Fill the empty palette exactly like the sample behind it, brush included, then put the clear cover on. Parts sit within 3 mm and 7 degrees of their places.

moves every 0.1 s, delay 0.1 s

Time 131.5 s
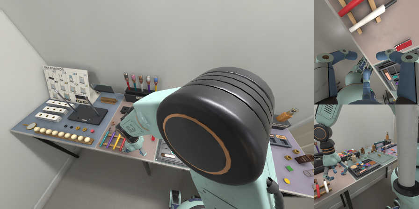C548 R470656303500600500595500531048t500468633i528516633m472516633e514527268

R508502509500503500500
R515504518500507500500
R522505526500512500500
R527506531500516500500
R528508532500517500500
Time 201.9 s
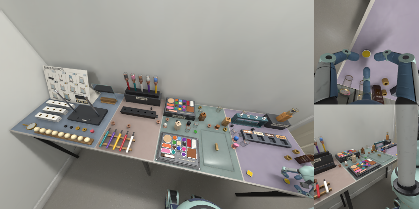C548 R675669263500600500521500598039t500473633i524514633m476514633e617544251

R500510500t500503499i496497498m504497498
R499517499t500501500i499499500m501499500
R500518499t500502500i497498499m503498499
R500516500t500500501i501501501m499501501
R500509500
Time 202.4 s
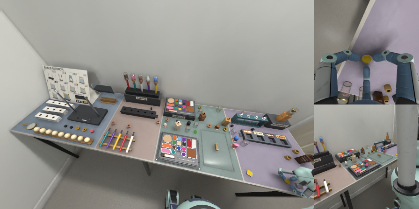C548 R675676263500600500521500598033t500475632i521512632m479512632e620547251

hold
Ri501500500m499500500
hold
Rt500506500i495497500m505497500
Rt500501499i499499499m501499499
Rt500503498i496498498m504498498
Rt500504500i496498500m504498500
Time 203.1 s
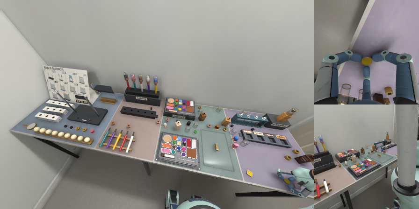C548 R675678263500600500521500598029t500478633i520511632m480511632e621548252

Rt500503501i497498501
Rt500503501i497498501m503498501
Rt500503500i496498500m504498500
Rt500504500i500501500m499500500
Rt500500499i498499499m502499499
Rt500502498i495497497m505497497
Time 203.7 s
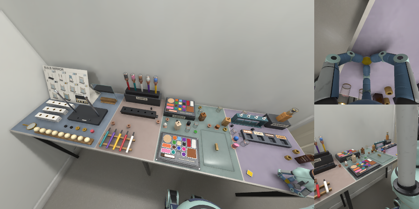C548 R675677263500600500521500598021t500482633i516510633m484509633e621548252

hold
hold
R500500500
R499492500
R497482501
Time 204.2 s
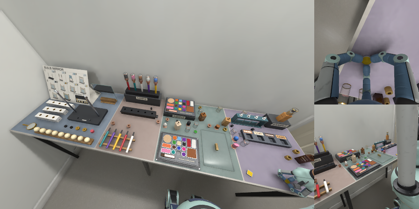C548 R675677263500600500521500598020t500482632i516509632m485509632e620548252

R487473506
R475470512
R463475516
R456483519
R453490521
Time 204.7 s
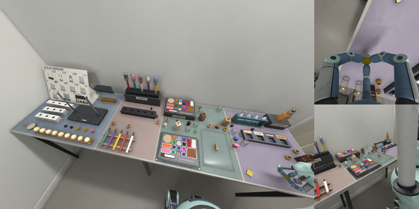C548 R665664268500600500521500598020t500482633i515509632m485509632e609536253

R451495521
R452497521
R451498521
R450500520
R451500519
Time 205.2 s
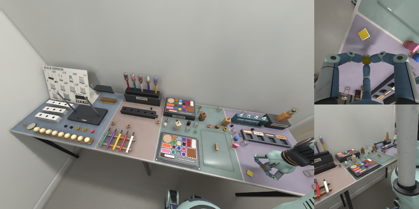C548 R638661280501600500521500598020t500482633i515509632m485509632e593527258

R450500518
R450500516
R449500515
R449500514
R449499512
